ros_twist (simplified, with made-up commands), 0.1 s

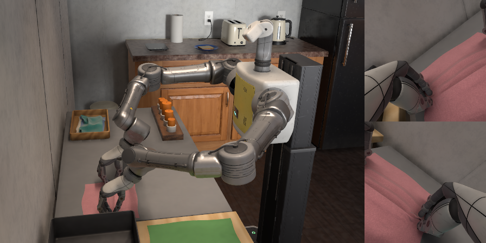R 677 88 18, 0 0 -100, 100 -2 0, 7, tips 16 39 135, 25 62 136, 7 62 136, -11 73 131. L 685 288 17, 2 0 -100, -100 1 -2, 2, tips 17 -43 134, 26 -62 136, 6 -61 136, -11 -73 131. Base. Camera 741 1525 853, -21 -90 -38, -98 22 3

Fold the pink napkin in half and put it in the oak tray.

right_twist: {linear: {x: 0.000, y: 0.000, z: 0.000}, angular: {x: 0.00, y: 0.00, z: 0.00}}
right_gripper: {position: 0.005}
right_thumb: {thumb_x: 0.000, thumb_y: 0.000, thumb_z: 0.000}
right_index: {index_x: 0.000, index_y: 0.000, index_z: 0.000}
right_middle: {middle_x: 0.000, middle_y: 0.000, middle_z: 0.000}
right_ring: {ring_x: 0.000, ring_y: 0.000, ring_z: 0.000}
left_twist: {linear: {x: -0.002, y: -0.003, z: 0.002}, angular: {x: 0.00, y: 0.00, z: 0.00}}
left_gripper: {position: 0.000}
left_thumb: {thumb_x: 0.008, thumb_y: -0.030, thumb_z: -0.010}
left_index: {index_x: -0.009, index_y: 0.042, index_z: -0.018}
left_middle: {middle_x: 0.000, middle_y: 0.034, middle_z: -0.023}
left_ring: {ring_x: 0.000, ring_y: 0.000, ring_z: 0.000}
cmd_vel: {linear: {x: 0.000, y: 0.000}, angular: {z: 0.00}}
